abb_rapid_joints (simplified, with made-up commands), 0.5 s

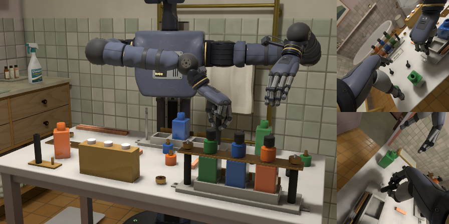R joints 95 -1 -97 86 83 -47 17, 463 215 946, 6 1 -100, 27 96 2, 10, tips 14 32 124, 23 58 125, 6 57 125, -10 43 56, -22 42 51. L joints 91 86 -74 109 100 -69 -7, 474 390 1042, 0 0 -100, -87 50 0, 96, tips 15 12 123, 21 -106 124, 4 -106 125, -13 -107 122, -28 -104 102. Torso joints 643. Base. Camera 1655 211 1277, -96 -13 -24, -13 99 0
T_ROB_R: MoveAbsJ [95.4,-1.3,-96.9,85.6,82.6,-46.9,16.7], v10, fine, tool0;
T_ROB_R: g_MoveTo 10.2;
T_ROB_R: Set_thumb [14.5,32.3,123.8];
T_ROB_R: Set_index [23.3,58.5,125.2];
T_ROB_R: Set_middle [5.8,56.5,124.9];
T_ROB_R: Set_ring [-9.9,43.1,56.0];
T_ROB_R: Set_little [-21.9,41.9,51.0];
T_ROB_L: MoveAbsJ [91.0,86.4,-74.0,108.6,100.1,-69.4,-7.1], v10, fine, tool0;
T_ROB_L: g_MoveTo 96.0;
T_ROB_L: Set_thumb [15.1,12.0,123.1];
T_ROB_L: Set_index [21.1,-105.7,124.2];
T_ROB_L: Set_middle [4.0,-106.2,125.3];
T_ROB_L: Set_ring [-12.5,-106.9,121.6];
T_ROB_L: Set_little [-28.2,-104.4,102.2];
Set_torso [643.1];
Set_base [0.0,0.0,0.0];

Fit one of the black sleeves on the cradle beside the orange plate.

T_ROB_R: MoveAbsJ [94.6,-1.5,-97.5,85.5,81.6,-46.3,17.0], v20, fine, tool0;
T_ROB_R: g_MoveTo 0.0;
T_ROB_R: Set_thumb [14.5,41.0,121.1];
T_ROB_R: Set_index [22.3,54.1,123.8];
T_ROB_R: Set_middle [5.8,52.5,123.2];
T_ROB_R: Set_ring [-10.1,42.5,55.8];
T_ROB_R: Set_little [-21.4,41.5,51.3];
T_ROB_L: Set_thumb [15.0,12.0,123.1];
